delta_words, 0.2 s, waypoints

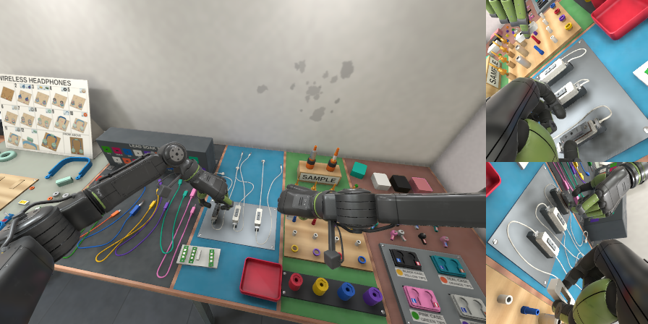R 137 496 342, 16 86 48, -95 -1 32, 6, tips 15 32 124, 15 60 126, 7 45 62, -10 43 56, -22 42 50. L -85 547 388, 3 100 0, -98 3 19, 17, tips 17 -25 106, 17 -69 108, 6 -43 74, -10 -40 66, -21 -39 60. Base. Camera 585, 0 67 74, 100 0 0

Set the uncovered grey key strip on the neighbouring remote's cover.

R right 0 close 6t501508498i502490497m500500501r500500500l501499501 L down 4 away 1 tipaway 0 close 7t501495500i500505500m500500499r500500500l500500500 B500500500
